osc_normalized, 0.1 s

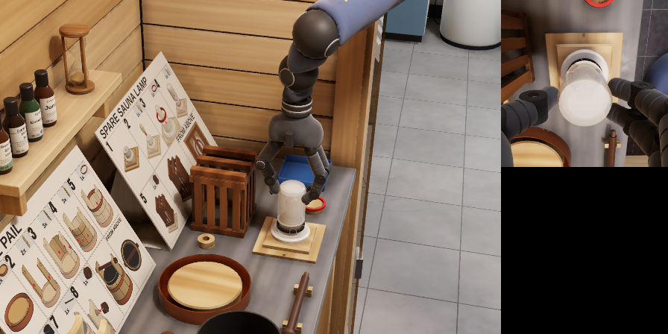R 762 -155 133, 0 1 -100, -99 -13 0, 49, tips 0 -38 176, 15 34 178, -15 34 178. Base. Camera 219 1205 1062, 36 -78 -52, -90 -43 2

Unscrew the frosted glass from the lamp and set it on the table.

[0.000, 0.000, 0.000, -0.006, -0.007, 0.300, 0.54, 0.000, 0.000, 0.000, 0.000, 0.000, 0.000, 0.000, 0.000, 0.000, 0.000, 0.000, 0.000]
